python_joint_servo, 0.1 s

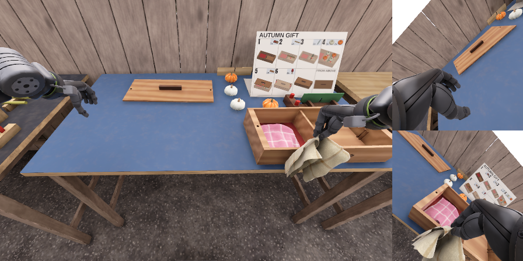R joints 142 89 -125 133 77 -75 44, 419 -322 172, 0 0 -100, 100 3 0, 0, tips 10 32 105, 17 41 105, 3 41 106, -11 38 102, -23 40 92. L joints 126 73 -119 112 74 -59 44, 535 334 172, 8 0 -100, -100 -1 -8, 44, tips 13 -11 105, 18 -67 105, 3 -68 105, -11 -68 102, -24 -70 92. Torso joints 611. Base. Head 0 46. Camera 133 0 483, 70 0 -72, 0 -100 0
right.servo_j([2.483, 1.562, -2.185, 2.322, 1.345, -1.302, 0.762])
right.gripper.move(0.000)
right.move_thumb(0.010, 0.032, 0.105)
right.move_index(0.017, 0.041, 0.105)
right.move_middle(0.003, 0.041, 0.106)
right.move_ring(-0.011, 0.038, 0.102)
right.move_little(-0.023, 0.040, 0.092)
left.servo_j([2.203, 1.276, -2.081, 1.954, 1.287, -1.026, 0.773])
left.gripper.move(0.044)
left.move_thumb(0.013, -0.011, 0.105)
left.move_index(0.018, -0.067, 0.105)
left.move_middle(0.003, -0.068, 0.105)
left.move_ring(-0.011, -0.068, 0.102)
left.move_little(-0.024, -0.070, 0.092)
torso.move(0.611)
base.move(0.000, 0.000, 0.000)
head.move(0.000, 0.800)

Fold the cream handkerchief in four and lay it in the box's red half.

right.servo_j([2.416, 1.494, -2.221, 2.255, 1.296, -1.199, 0.780])
right.move_thumb(0.014, 0.055, 0.095)
right.move_index(0.016, 0.029, 0.100)
right.move_middle(0.004, 0.034, 0.102)
left.gripper.move(0.045)
left.move_index(0.017, -0.067, 0.105)
